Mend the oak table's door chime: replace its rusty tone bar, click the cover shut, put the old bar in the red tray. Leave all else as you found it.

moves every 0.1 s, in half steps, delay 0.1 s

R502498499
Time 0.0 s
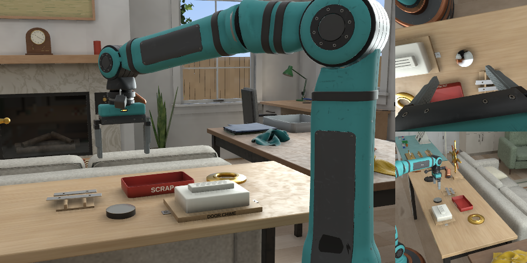C509 R451554505500600500407500463110

R510498501500498500500
R522500502500492500500
R538500506500482500500
R550502507500470500500
R558502509500462500500
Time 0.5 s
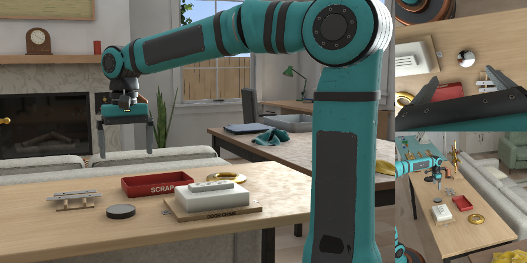C509 R455555505500600500410500457110

R563504510500456500500
R565504511500452500500
R567504511502452501500
R565504511502452501500
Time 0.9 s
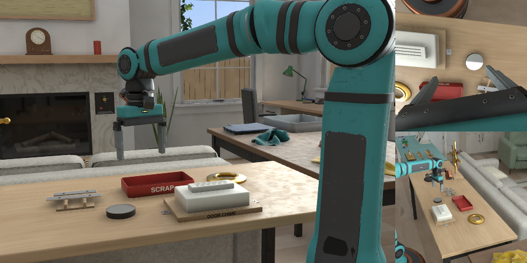C509 R465556507500600499424500436110

R568504509500452500500
R568502509500452500500
R565504511500450500460
R565504511502452501460
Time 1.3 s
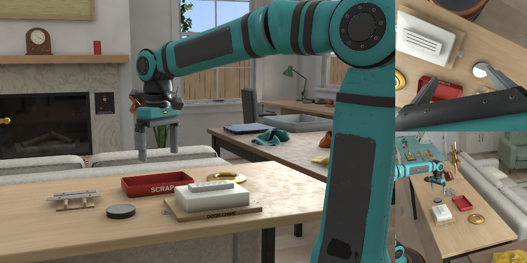C509 R476557509500600500445500417108

R565504511500452500464
R565504511500452500500
R568504509500452500500
R566504509502452499500
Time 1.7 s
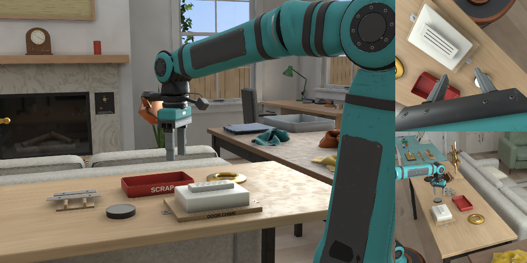C509 R487558511500600499471499404061

R566504509502452499500
R565504511501450498500
R565506511500450500500
R561514510500452500500
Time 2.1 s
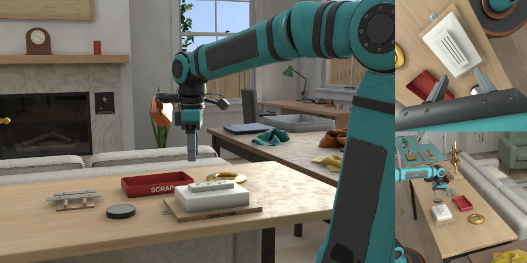C509 R498559513500600500499500400061

R554524508500456500500
R540534506501462498500
R524544502501472498500
R512546501500482500500
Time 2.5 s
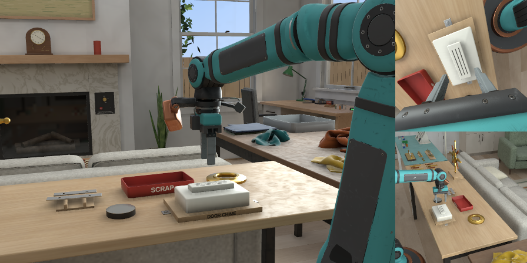C509 R506563515500600500524500403061

R504544499
R502532499
hold
hold
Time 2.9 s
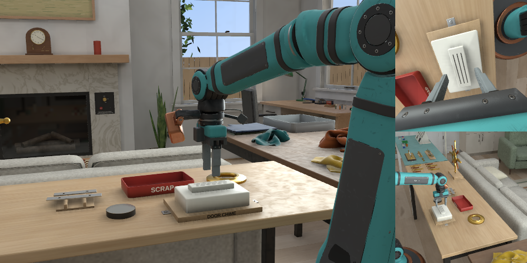C509 R507571515500600500530500405061

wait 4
R501498496
hold
hold
R501496498
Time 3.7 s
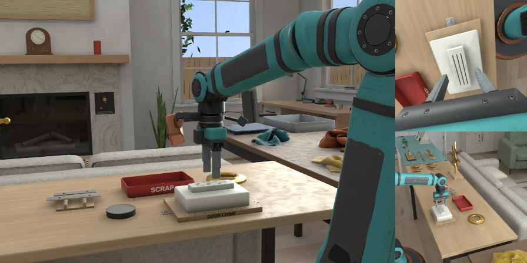C509 R507571515500600500530500404061

hold
hold
R501500498
R500510500
R500520500501500498488
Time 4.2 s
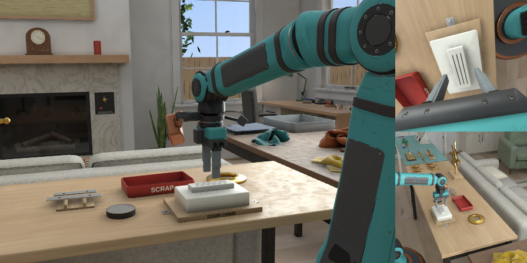C509 R507571515500600500530500404061

R499534502
R500540500
R500536500
R501526498
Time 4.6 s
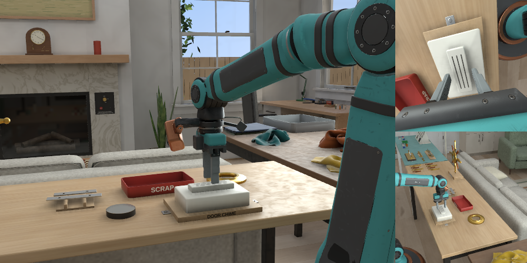C509 R507576515500600500530500404049

R501514498
hold
hold
R501498498502500501460
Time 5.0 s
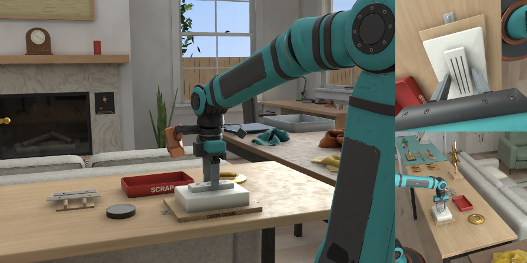C509 R507579515500600500530500404049

R500498500500500500460
R501498498500500500460
R501498498500500500490
R501498498500500500490
R501498498500500500490
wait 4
R501486498
R501474498
R501454498
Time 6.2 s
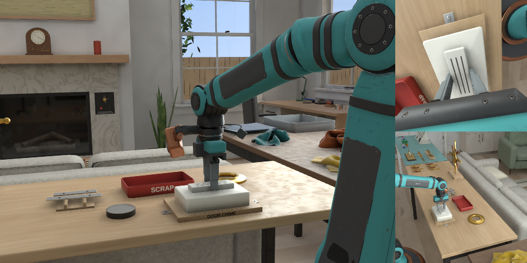C509 R507579515500600500530500404039

R502434499
R514436504
R531444508
R561460518
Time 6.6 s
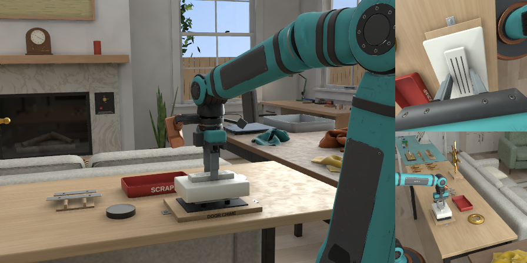C509 R508570515500600500530500405039

R590478526
R613490534
R625496537
R629498538
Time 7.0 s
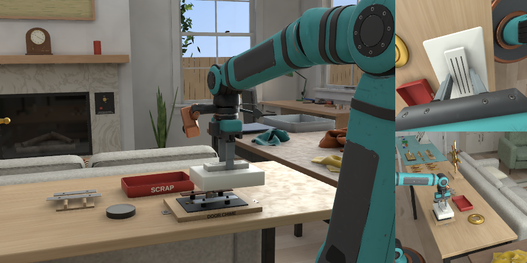C509 R520566519500600500530500405039

R631498538
R631498538
R629500538
R621510536
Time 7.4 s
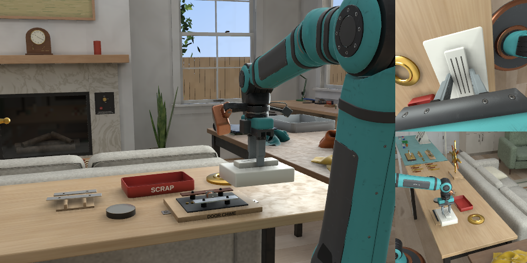C509 R542566526499600500530500405039

R609522533
R585546524
R559566518
R533572509
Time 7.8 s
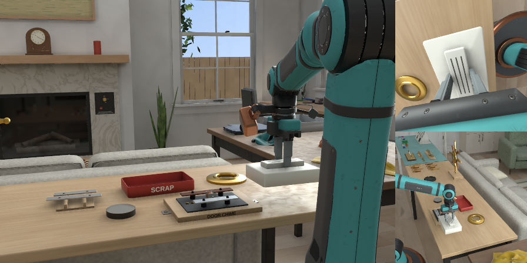C509 R562571532500600500530500404039

R514564502
R504546499
R501530498500500500513
hold
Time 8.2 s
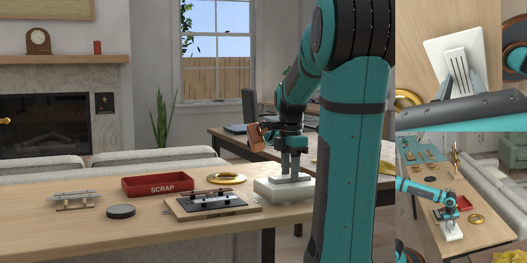C509 R565582533500600500530500404039

R499506498
hold
hold
hold
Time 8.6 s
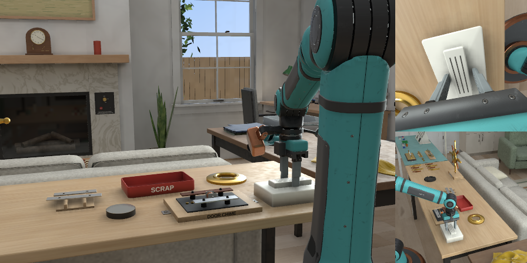C509 R564583533500600500530500404052

R501482498
R499464498
R488448497
R472446495
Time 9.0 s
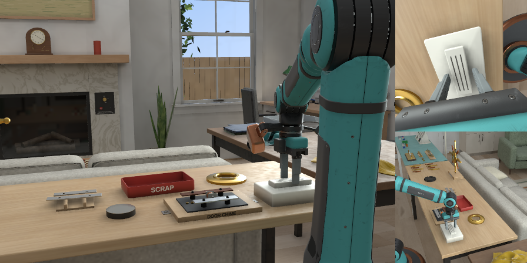C509 R564579532500600500530500404052

R442458491
R413476485500500500487
R387490483
R371496481
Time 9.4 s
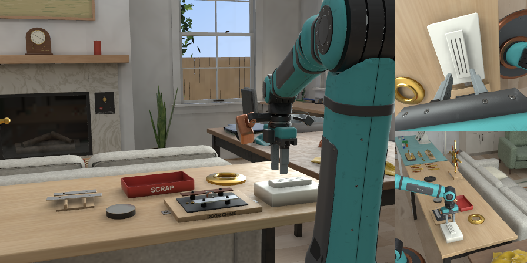C509 R552574531501600500530500404039

R365498479
R363498479
R365498479
R369502480
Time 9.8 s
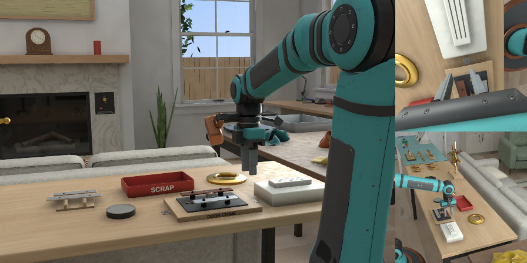C509 R532573528501600500530500404039

R389514483
R413530485
R447550490
R472560495
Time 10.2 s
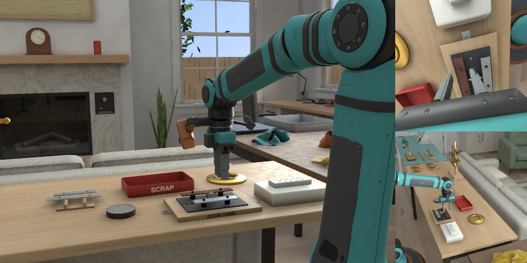C509 R513578526501600500530500404039

R490554497
R499540498
R501520498
hold
